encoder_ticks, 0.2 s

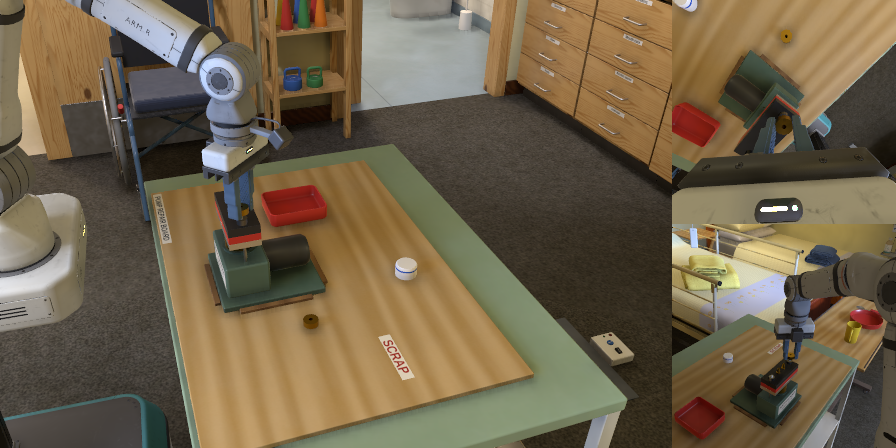R joints 31 14 105 0 62 -168, 465 -241 192, -1 0 -100, -68 -73 1, 23. Torso joints 461. Base. Camera 367 -1162 746, 23 81 -54, 96 -27 0
2397,2204,3243,2045,2751,140,23,461,0,0,2048

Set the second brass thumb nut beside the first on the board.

2413,2218,3175,2046,2806,176,0,461,0,0,2048
